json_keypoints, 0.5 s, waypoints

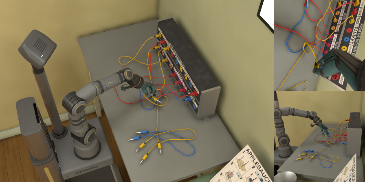R 460 46 111, 25 -67 -70, 82 53 -22, 3, tips 13 29 105, 13 50 106, 5 38 52. Base. Camera 3 -1035 1580, 20 61 -77, 94 -34 -2
{"arm": {"points": [429.5, 126.4, 195.0, 450.2, 39.7, 113.8, 468.9, 51.8, 108.9], "thumb": [12.6, 28.6, 104.6], "index": [13.1, 49.9, 105.5], "middle": [5.4, 38.2, 52.4]}, "base": [0.0, 0.0, 0.000]}

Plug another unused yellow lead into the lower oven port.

{"arm": {"points": [410.4, 224.3, 178.0, 476.9, 157.6, 103.0, 483.5, 175.1, 95.9], "thumb": [13.7, 42.4, 100.0], "index": [15.4, 36.1, 100.6], "middle": [5.4, 38.2, 52.2]}, "base": [0.0, 0.1, 0.000]}
